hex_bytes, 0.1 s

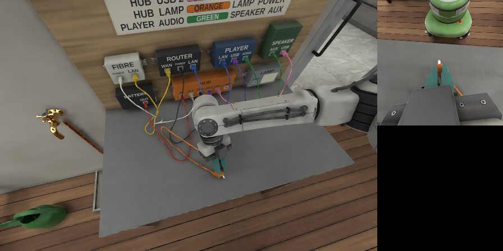R 108 522 162, 27 84 -47, -87 0 -49, 11. Base. Head -14 57. Camera 602, 0 84 54, 100 0 0

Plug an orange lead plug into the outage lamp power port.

7E67547987528078FEFFF800800800800800
